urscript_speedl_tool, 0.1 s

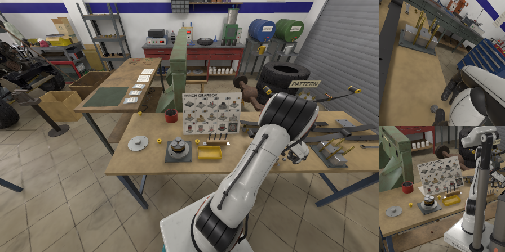R 593 687 447, -1 100 0, 81 1 -58, 10, tips 24 44 155, 25 89 157, 9 61 105, -14 57 93, -30 55 85. Base. Camera 720, 0 69 73, 100 0 0

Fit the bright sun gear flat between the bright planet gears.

speedl(in_tool([0.002, 0.003, 0.070, 0.00, 0.00, 0.00]), a=5)
rq_move(237)
set_thumb([0.000, 0.000, 0.000])
set_index([0.000, 0.000, 0.000])
set_middle([0.000, 0.000, 0.000])
set_ring([0.000, 0.000, 0.000])
set_little([0.000, 0.000, 0.000])
set_base([0.000, 0.000, 0.00])
